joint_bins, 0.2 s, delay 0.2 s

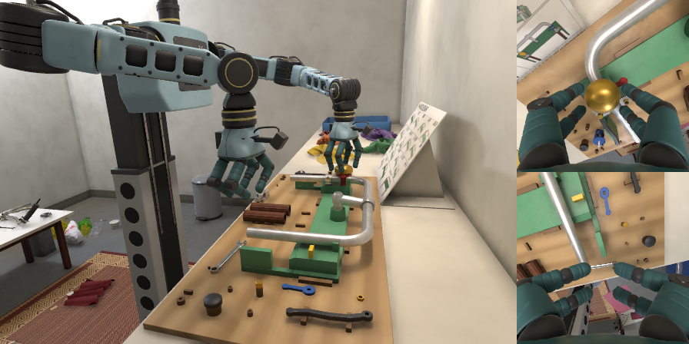R joints 81 85 -95 114 -96 78 -44, 395 -381 162, 0 0 -100, -28 -96 0, 25, tips 19 -21 109, 19 20 109, -19 20 109, -19 -21 109. L joints 78 16 -94 65 -98 78 -73, 546 70 113, 0 0 -100, -55 -84 0, 50, tips 18 33 131, 19 -33 131, -19 -33 131, -19 33 131. Torso joints 749. Base. Camera 596 -900 364, -30 92 -26, 95 30 -6

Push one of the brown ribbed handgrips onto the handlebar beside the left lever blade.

128 128 128 128 128 128 128 57 128 128 128 128 128 128 128 128 128 128 128 128 130 134 131 142 128 132 185 114 128 128 128 128 128 128 128 128 128 128 128 128 128 128 128 128
